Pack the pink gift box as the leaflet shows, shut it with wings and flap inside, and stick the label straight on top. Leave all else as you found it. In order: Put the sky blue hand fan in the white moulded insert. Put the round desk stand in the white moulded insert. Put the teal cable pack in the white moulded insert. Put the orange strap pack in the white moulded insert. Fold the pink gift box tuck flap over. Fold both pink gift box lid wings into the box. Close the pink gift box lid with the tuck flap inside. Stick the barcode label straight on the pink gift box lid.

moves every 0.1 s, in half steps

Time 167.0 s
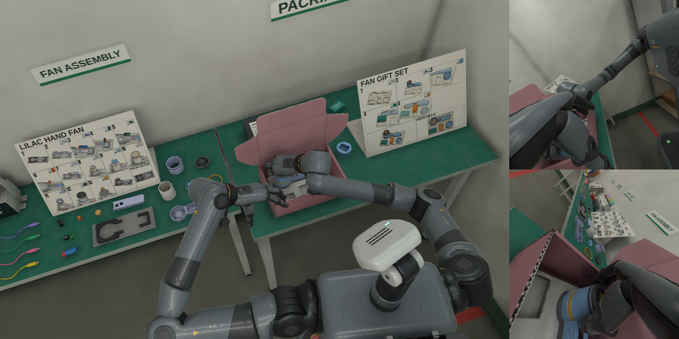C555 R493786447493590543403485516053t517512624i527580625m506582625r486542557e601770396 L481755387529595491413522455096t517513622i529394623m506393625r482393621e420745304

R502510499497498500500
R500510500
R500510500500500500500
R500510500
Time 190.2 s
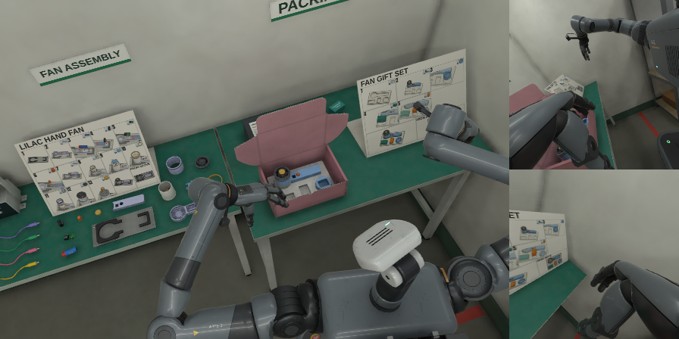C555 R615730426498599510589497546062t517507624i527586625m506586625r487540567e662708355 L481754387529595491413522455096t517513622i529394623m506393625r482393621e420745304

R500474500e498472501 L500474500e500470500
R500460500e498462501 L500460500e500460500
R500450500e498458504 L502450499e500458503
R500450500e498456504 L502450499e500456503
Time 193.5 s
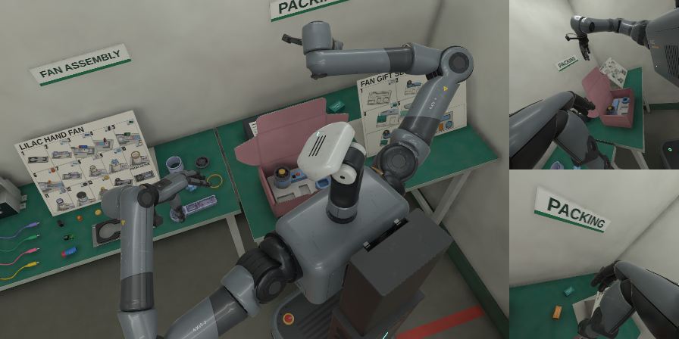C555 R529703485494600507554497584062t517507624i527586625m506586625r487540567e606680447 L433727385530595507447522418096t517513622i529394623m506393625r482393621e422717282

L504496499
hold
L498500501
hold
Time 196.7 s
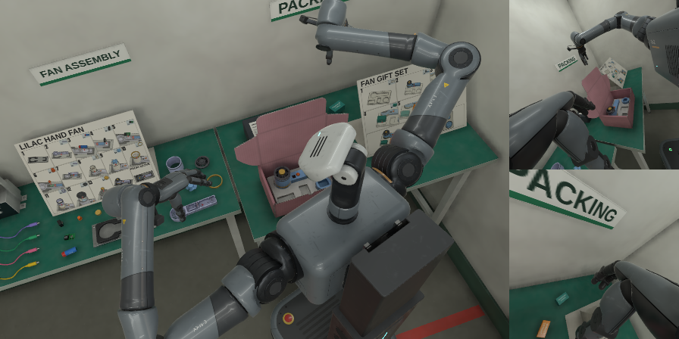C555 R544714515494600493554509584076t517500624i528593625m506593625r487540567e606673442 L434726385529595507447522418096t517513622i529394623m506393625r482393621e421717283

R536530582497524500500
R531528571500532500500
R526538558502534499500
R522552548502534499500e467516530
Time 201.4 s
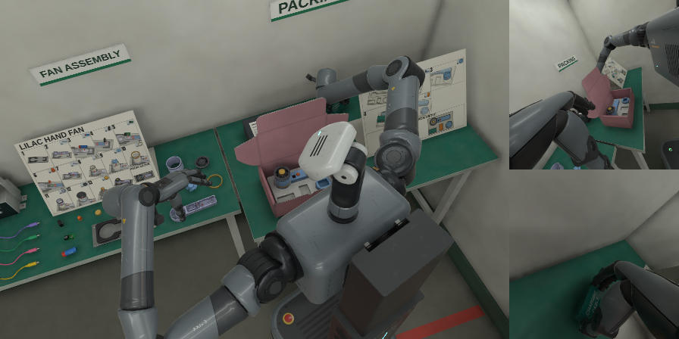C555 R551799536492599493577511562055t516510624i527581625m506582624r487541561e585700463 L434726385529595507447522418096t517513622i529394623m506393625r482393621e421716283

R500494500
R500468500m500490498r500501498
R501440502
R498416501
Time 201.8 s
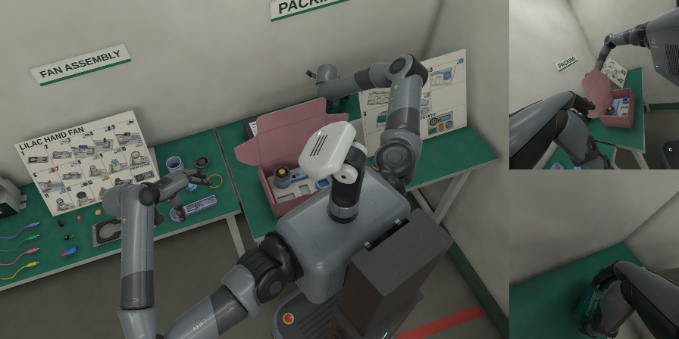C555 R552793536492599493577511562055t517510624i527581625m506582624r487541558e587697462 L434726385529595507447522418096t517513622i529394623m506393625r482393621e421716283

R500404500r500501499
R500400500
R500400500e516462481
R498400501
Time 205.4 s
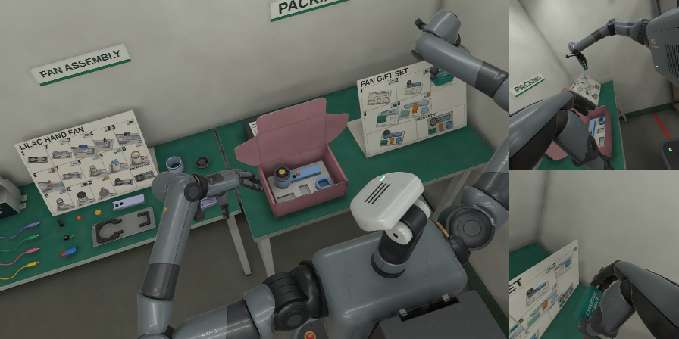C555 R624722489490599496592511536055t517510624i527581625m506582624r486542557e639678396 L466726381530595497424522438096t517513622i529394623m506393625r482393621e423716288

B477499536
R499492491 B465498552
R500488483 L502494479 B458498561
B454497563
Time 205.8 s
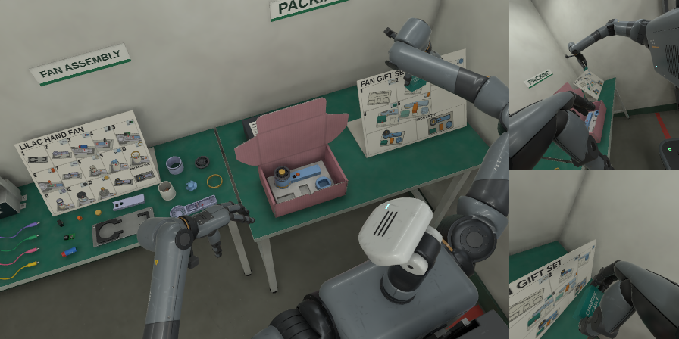C555 R600721483491599495586511550055t517510624i527581625m506582624r487542557e631678395 L461726351530595502435522427096t517513622i529394623m506393625r482393621e432717258

R501502502 B456498562
B462498554
B471499540
R502502503 B483499523
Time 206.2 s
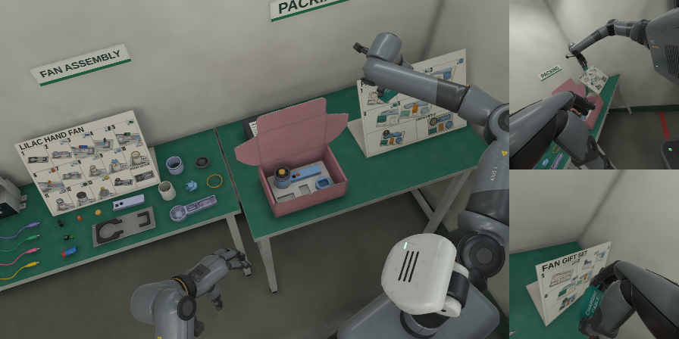C555 R579721475492599494577510563055t517510624i527581625m506582624r487542557e622678392 L462726323529595507447522418096t517513622i529394623m506393625r482393621e449717224

R502502503 L499500506
R503504508 L498502511
hold
L501500502
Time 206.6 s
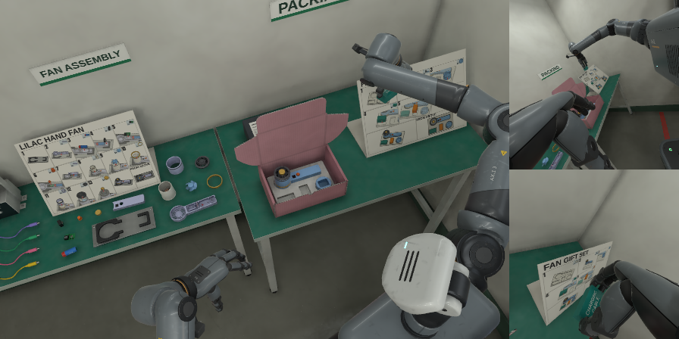C555 R580722476492599493577511562055t517510624i527581625m506582624r487542557e622678392 L462727325529595506447522418096t517513622i529394623m506393625r482393621e450716222

R500496493500500500500
hold
R498500501
hold
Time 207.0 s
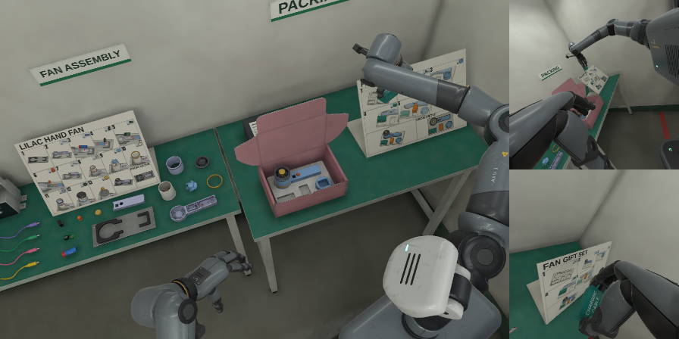C555 R580722475492599493577511563055t517510624i527581625m506582624r487542557e622678392 L462726324529595507447522418096t517513622i529394623m506393625r482393621e450716222

hold
hold
R478498472500504500500
R453498447500506500500
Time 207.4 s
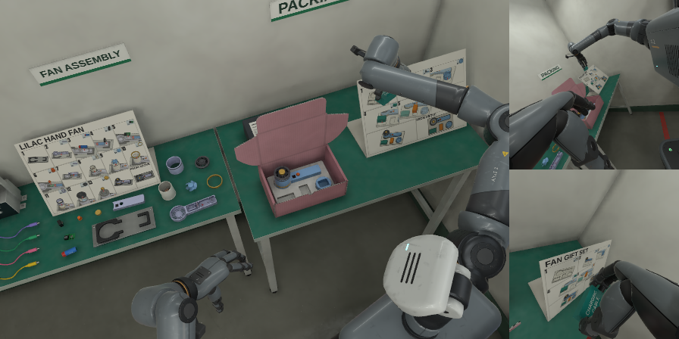C555 R576722471491599493578511561055t517510624i527581625m506582624r487542557e622678391 L462726324529595507447522418096t517513622i529394623m506393625r482393621e450716222

R436498430502508499500
R428502421500510500500
R420512422500512500500e472482502
R417522431500512500500e460482506
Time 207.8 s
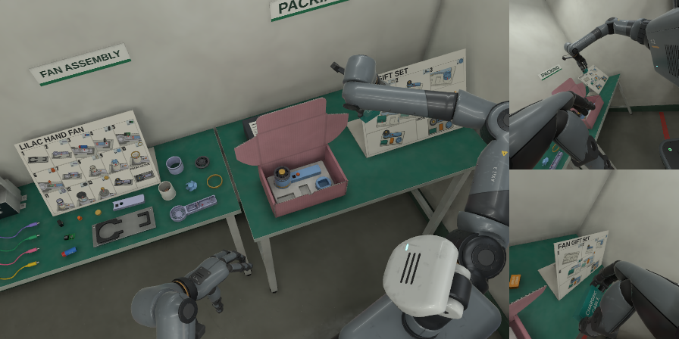C555 R560723455491599495583510555055t517510624i527581625m506582624r486542557e619675391 L462726324529595507447522418096t517513622i529394623m506393625r482393621e450716222

R415538445500512500500e448490512
R413554456497510500500e437498518
R414562465497510500500
R415562467500510500500
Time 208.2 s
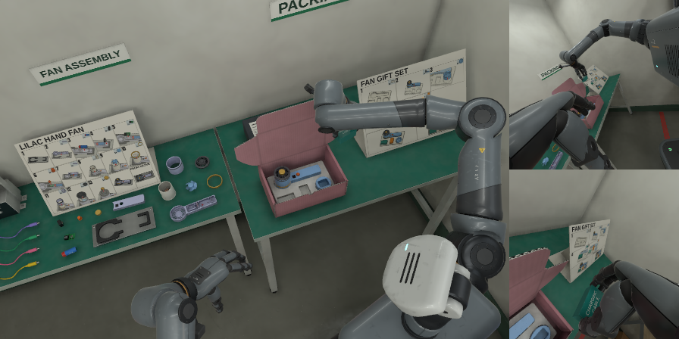C555 R541735446491599495587510548055t517510624i527581625m506582624r487542557e606674395 L462726324529595507447522418096t517513622i529394623m506393625r482393621e450716222

R415564467501512502500
R417562466501512502500
R415562467500510500500e415522508
R415564467498510501500e413524502
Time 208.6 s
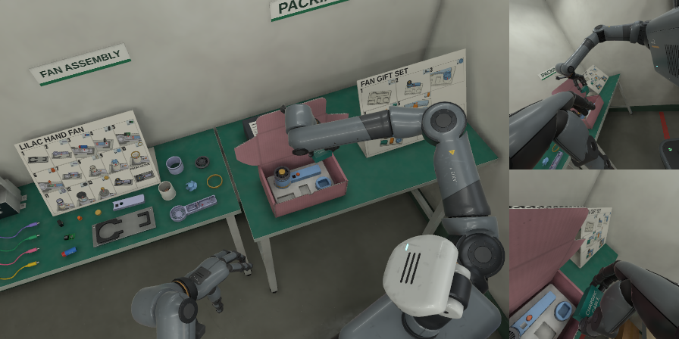C555 R523749439491600496591510540055t517510624i527581625m506582624r486542557e588679398 L462726324529595507447522418096t517513622i529394623m506393625r482393621e450716222

R415564467501510502500e414532499
R415562467501510502500e413540495
R415562467500510500500e411548489
R419560469500510500500e417550483
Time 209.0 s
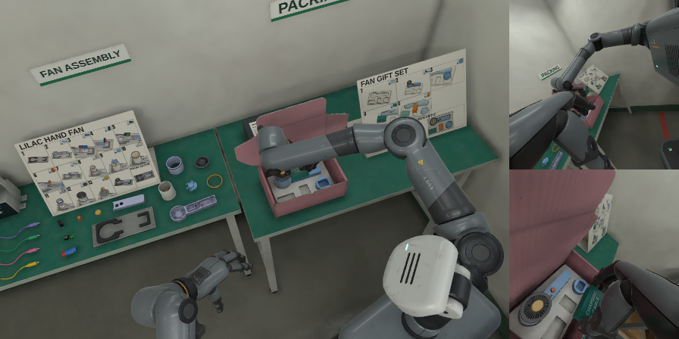C555 R504763431491600496594510532055t517510624i527581625m506582624r487542557e569687396 L462726324529595507447522418096t517513622i529394623m506393625r482393621e450717222

R436548474501508502500e434542483
R455534481e455530485
R479516491501502502500e476512490
Re493502497
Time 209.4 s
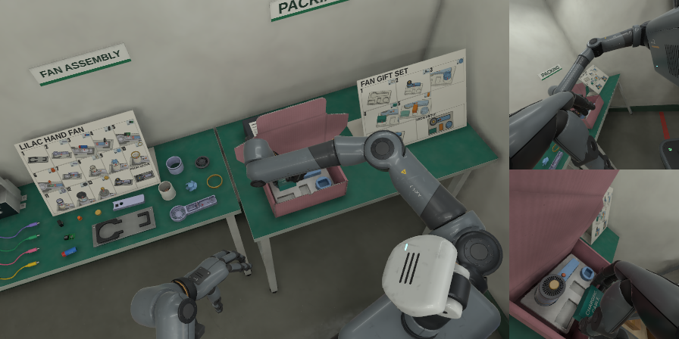C555 R496769428491600497595510529055t517510624i527581625m506582624r486542557e558694393 L462726324529595507447522418096t517513622i529394623m506393625r482393621e450716222

hold
hold
R500500500
hold
R500504500
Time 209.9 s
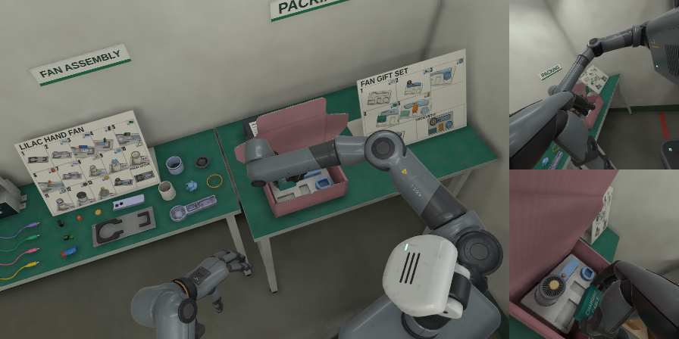C555 R496769428490599497595510529055t517510624i527581625m506582624r487542557e558694393 L462726324529595507447522418096t517513622i529394623m506393625r482393621e450716222

R501532504498502501500
R499564508497504500500
R499582506
R500584503
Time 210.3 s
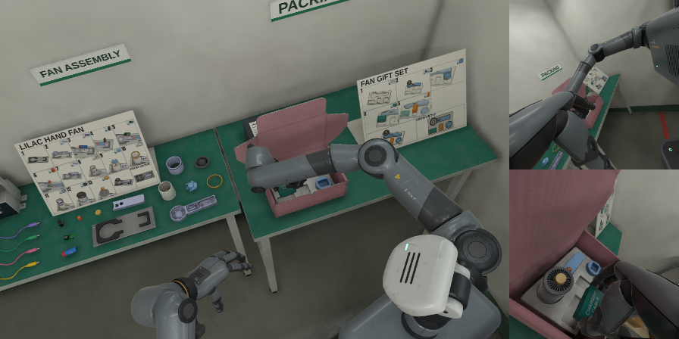C555 R496783429491599496596510527055t517510624i527581625m506582624r486542557e555702393 L462726324529595507447522418096t517513622i529394623m506393625r482393621e450716222

R500570500
R500550497
R502526499e490512497
hold
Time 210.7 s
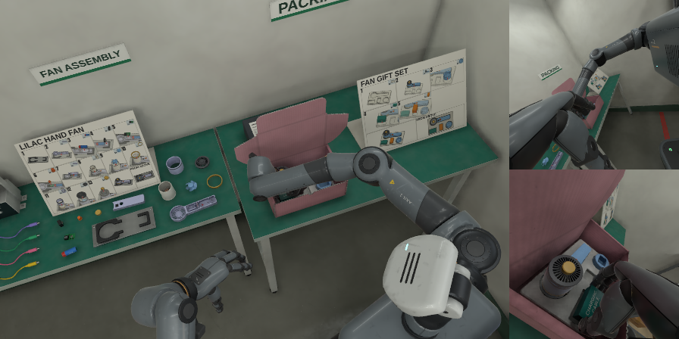C555 R496793429491599496596510527055t517510624i527581625m506582624r486542557e553709392 L462726324529595507447522418096t517513622i529394623m506393625r482393621e450716222

hold
hold
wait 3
R503498500
hold
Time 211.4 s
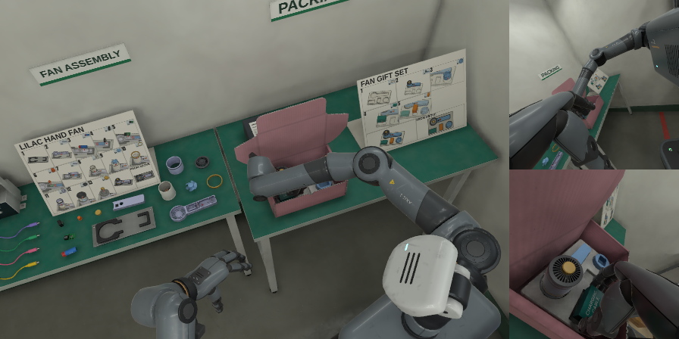C555 R496792429490599496596510527055t517510624i527581625m506582624r487542557e553708392 L462726324529595507447522418096t517513622i529394623m506393625r482393621e450716222

hold
hold
R499502498
R496506498499500498500
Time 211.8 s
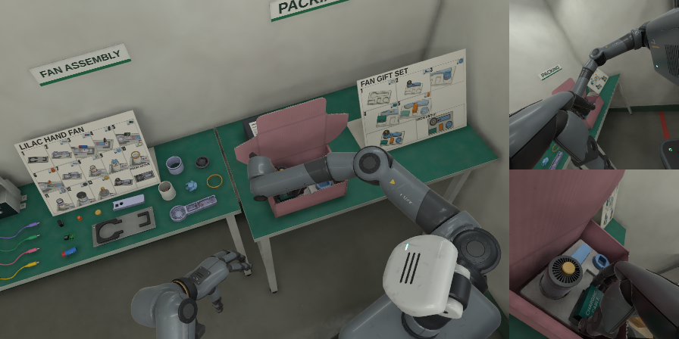C555 R496793429490599496596510527055t517510624i527581625m506582624r486542557e553708392 L462726324529595507447522418096t517513622i529394623m506393625r482393621e450716222

R497510500
R499510498502500499500
R499510498
R499510498
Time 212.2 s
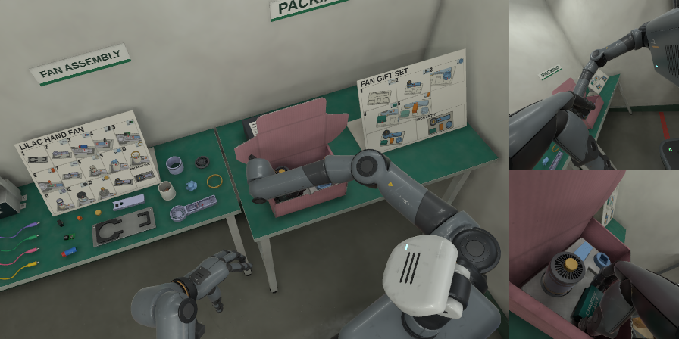C555 R495795429491600497596509527055t517510624i527581625m506582624r487542557e552710391 L462726324529595507447522418096t517513622i529394623m506393625r482393621e450716222

R500510500
R501510502
R501510502m500491499r500501499
R500510500
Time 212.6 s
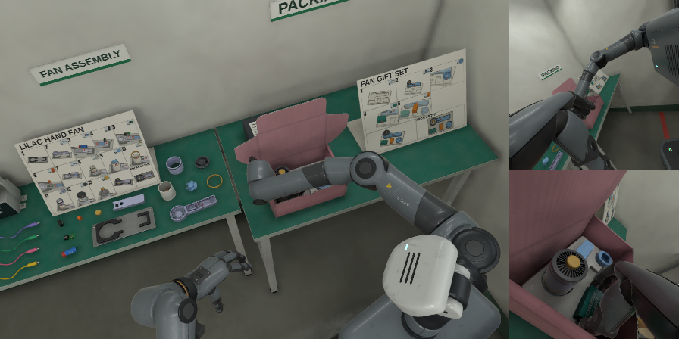C555 R495797429491600497596509527055t517510624i527581625m506582625r486543556e551712391 L462726324529595507447522418096t517513622i529394623m506393625r482393621e450716222

R502508499
R502504499
R500502500
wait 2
Rt501510499i500495499m500495499
Rt500501500i500499500m500499500
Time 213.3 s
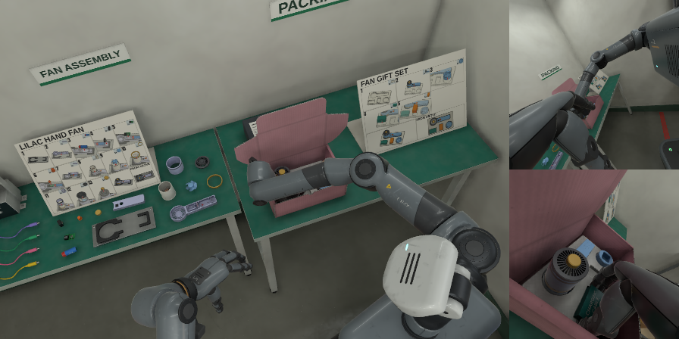C555 R495798429491600497596509527055t516510623i527581624m506582625r486543556e551713391 L462726324529595507447522418096t517513622i529394623m506393625r482393621e450716222

Rt500499500i500501500m500501500
Rt500499500i500502500m500502500
Rt500499500i500503500m500503500
Rt500498500i500503500m500503500
Rt500497500i500504500m500504500
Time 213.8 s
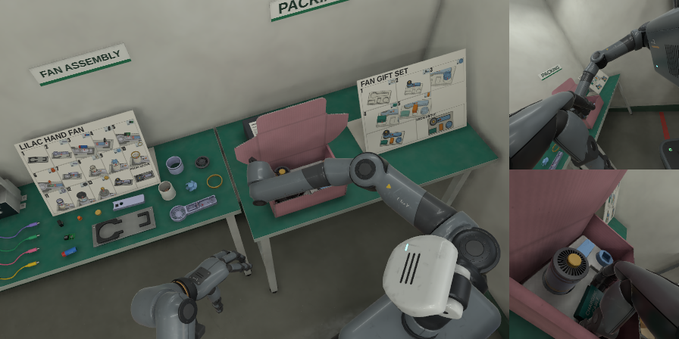C555 R495798429491600497596509527061t516507623i527584625m506584625r486543556e551713391 L462726324529595507447522418096t517513622i529394623m506393625r482393621e450716222

Ri500504500m500504500
Rt500497500i500504500m500504500
Ri500504500
Rm500503501
Rt501497500
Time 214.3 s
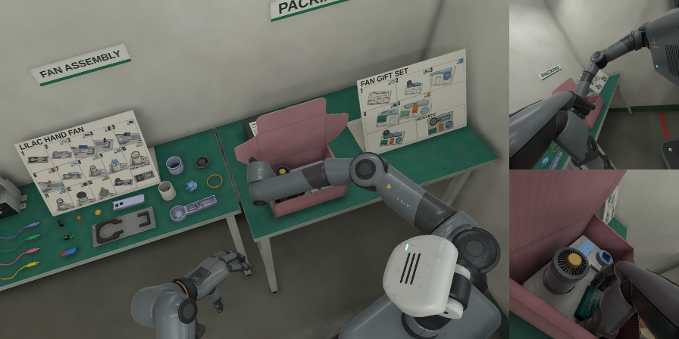C555 R495798429492600497596509527065t516506624i527587625m506588625r486543556e551713391 L462726324529595507447522418096t517513622i529394623m506393625r482393621e450716222

hold
Ri500499501
R499490498i500498500
R500468500m500501501
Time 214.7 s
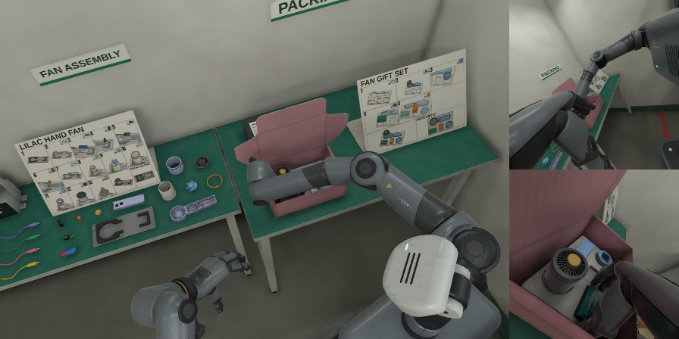C555 R496796429492600497596509528067t517505624i527587625m506589625r486543556e551712391 L462726324529595507447522418096t517513622i529394623m506393625r482393621e450716222

R498448501m500499500
R498438501t499498499m500498499
R500430500t499499499e508458504
R504418502t499499500e514446502
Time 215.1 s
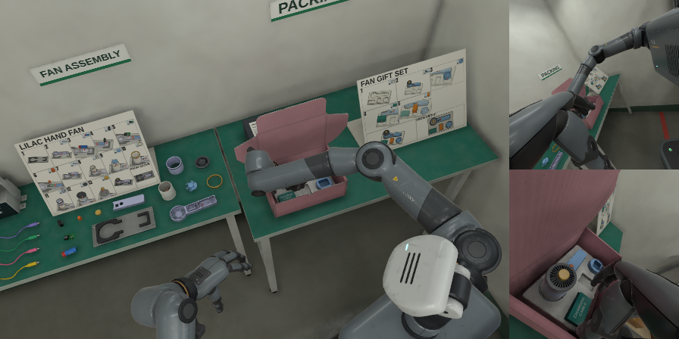C555 R495782429491600497596509528067t516503623i527586625m506587625r486543556e554704393 L462726324529595507447522418096t517513622i529394623m506393625r482393621e450717222

R521414505499504498500t500502500r500498504e527444508
R545418508499508498500t500503500r500499505e548442515
R568434513500510500500r500499505e567444522
R586452518500512500500r500499506e579452522
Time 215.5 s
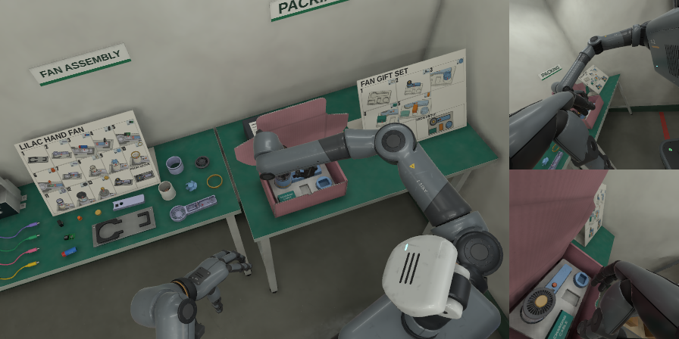C555 R506766431491600498597509522064t517506623i527587625m506587625r487542561e564691396 L462726324529595507447522418096t517513622i529394623m506393625r482393621e450716222

R594466519499514498500e580458517
R596470518499514498500r500499504e575452506
R595470516499514498500e573454500
R595468516499514498500e576466500
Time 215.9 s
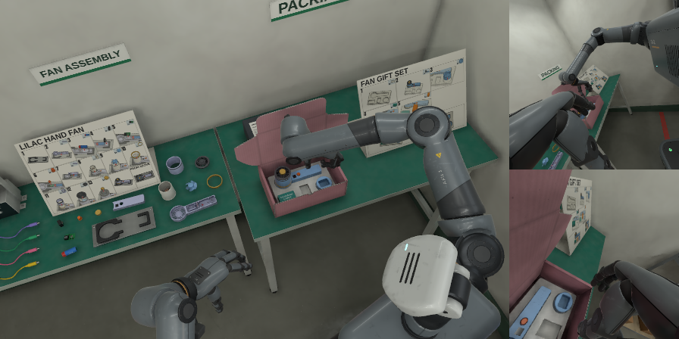C555 R527759435491600498599509512064t517506623i527587625m506587625r487540566e581681398 L462726324529595507447522418096t517513622i529394623m506393625r482393621e450717222

R595468516499514498500e578476499
R596470518499514498500e577480495
R593472518499514498500
R591470519499514498500
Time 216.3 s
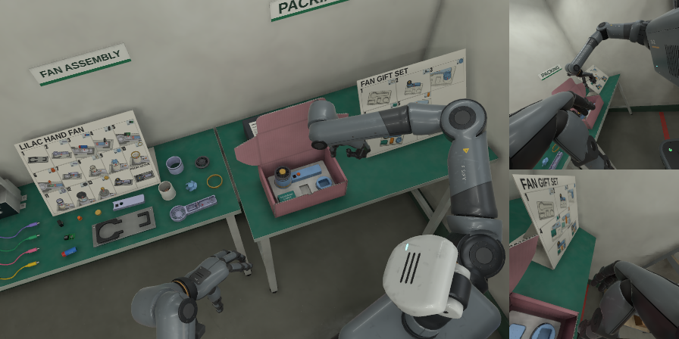C555 R548753439491600499600509501064t517506623i527587625m506587625r487540566e599677397 L462726324529595507447522418096t517513622i529394623m506393625r482393621e450717222

R581474514499512498500
R561480511500510500500
R536488506
R514494502
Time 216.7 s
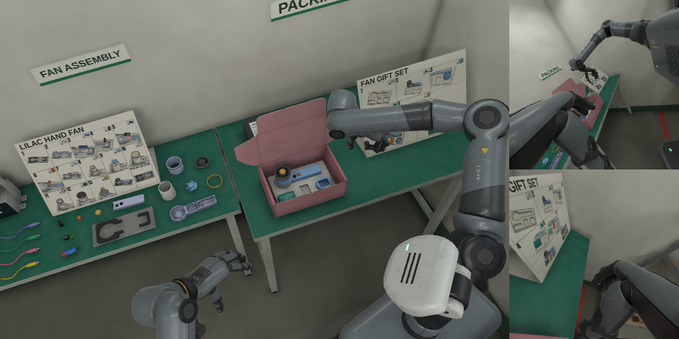C555 R559749441490600499599510496064t517506623i527587625m506587625r487540566e610676395 L462726324529595507447522418096t517513622i529394623m506393625r482393621e450717222

hold
hold
hold
R500498500 L502496499
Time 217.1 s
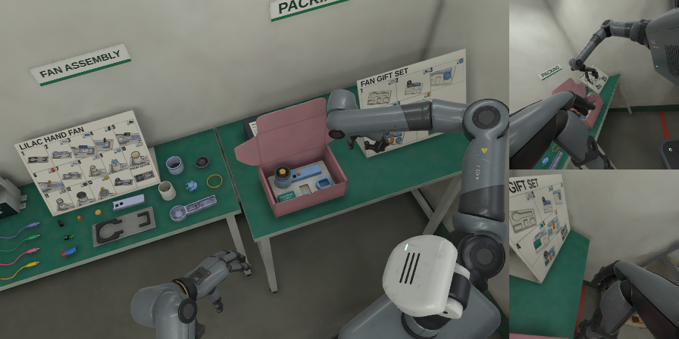C555 R559749441491600499599509496064t517506623i527587625m506587625r487540566e610676395 L462726324529595507447522418096t517513622i529394623m506393625r482393621e450717222

R500488500e494484499 L500486500e500486500
R500474500e496468501 L500474500e500472500
R500460500e498458501 L500462500e500460500
R502452499e500456500 L502452499e498456501
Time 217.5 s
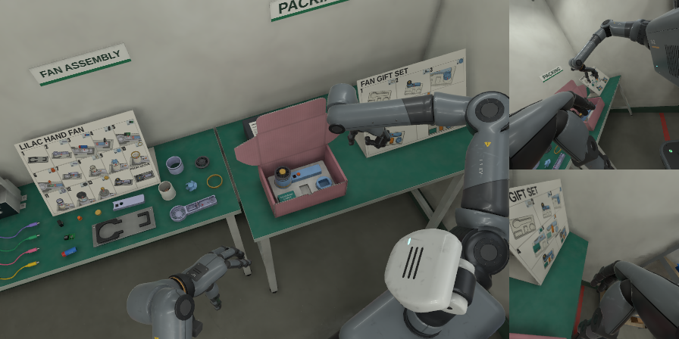C555 R559742441491600499599509496064t517506623i527587625m506587625r487540566e610670395 L462719324529595507447522418096t517513622i529394623m506393625r482393621e450711222

R502446499e500456497 L500446500e498454501
R500454500e500460500 L500454500e498458501
R498456501e498460501 L500458500e500458500
R500462500e498460501 L500462500e500460500
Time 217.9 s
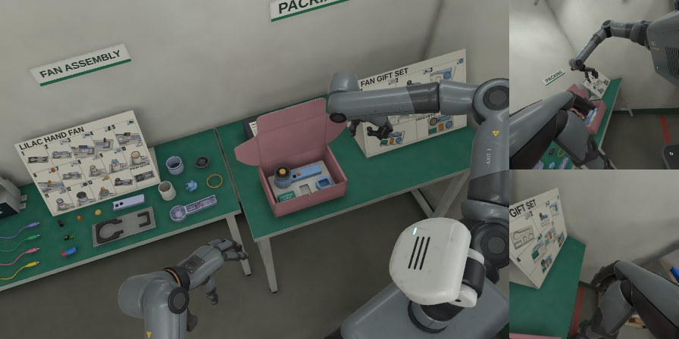C555 R559732441491600499599509496064t517506623i527587625m506587625r487540566e610661394 L462709324529595507447522418096t517513622i529394623m506393625r482393621e449702222

R502464499e498460501 L500462500e500462500
R500458500e498458501 L502458499e500460500
R500456500e498458501 L502456499e500456500
R500458500e498460501 L500458500e500458500
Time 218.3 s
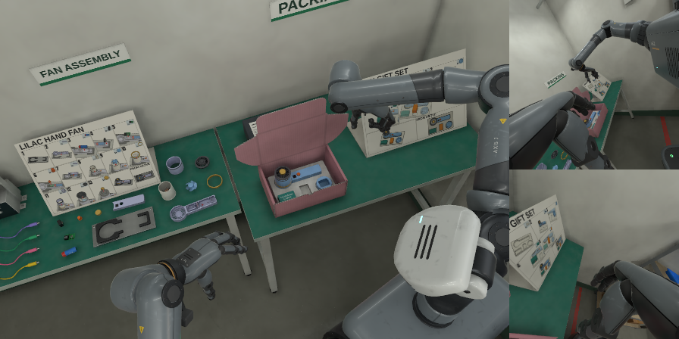C555 R559723441491600499599509496064t517506623i527587625m506587625r487540566e610652394 L462700324529595507447522418096t517513622i529394623m506393625r482393621e449693222

R500460500e498460501 L500460500e500458500
R500460500e498460501 L500460500e500460500
R502466499e498460501 L500466500e502462499
R502478499e497468502 L500478500e502468496
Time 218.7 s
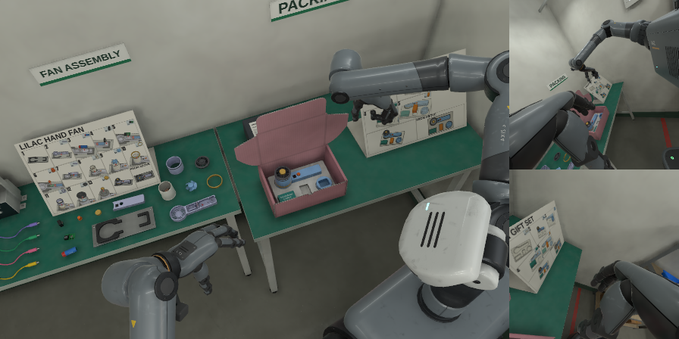C555 R559715441491600499599509496064t517506623i527587625m506587625r487540566e610643394 L462692324529595507447522418096t517513622i529394623m506393625r482393621e450684222

R500492500
hold
hold
hold
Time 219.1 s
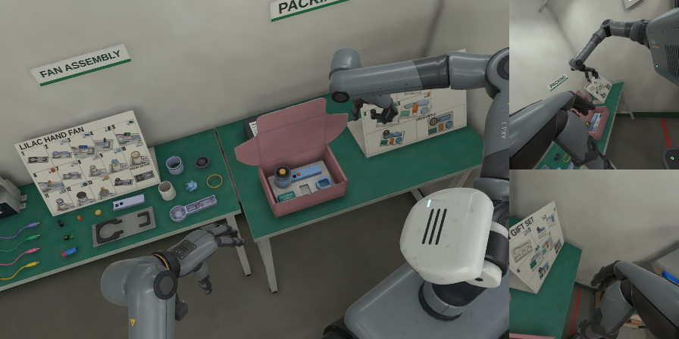C555 R559715441491600499599509496064t517506623i527587625m506587625r487540566e610641395 L462692324529595507447522418096t517513622i529394623m506393625r482393621e450682222

hold
B501500498
B510500492
B524500481
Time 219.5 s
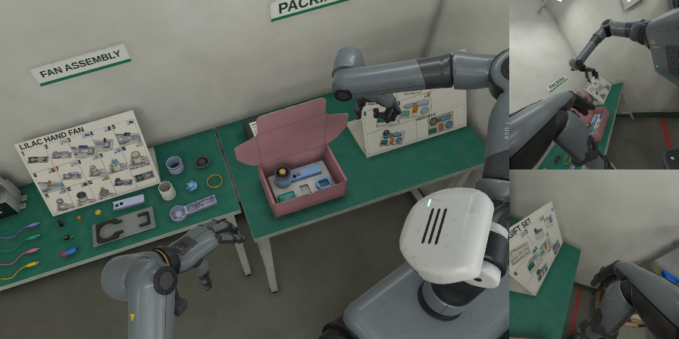C555 R562713442490600500599510493064t517506623i527587625m506587625r487540566e611641395 L462691328529595507444523420096t517513622i529394623m506393625r482393621e448682225

B538499473
R497510517 L495504518 B549499470
R496506512499502498500 B555499465
B554499464
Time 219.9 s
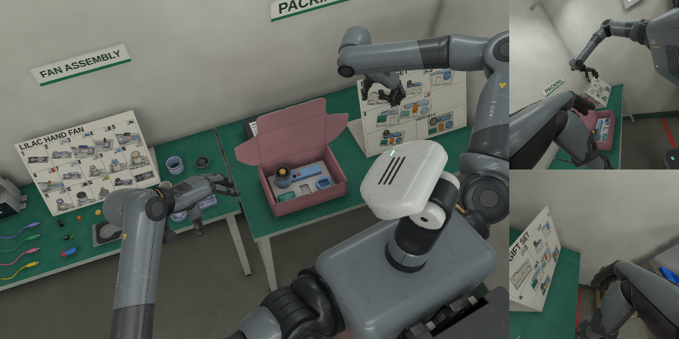C555 R569715462491600501598509481064t517506623i527587625m506587625r487540566e613641406 L456692360530595502436522427096t517513622i529394623m506393625r482393621e432682255

R502498499 B546500467
B536500474
B522501485
R501496492 B510501499
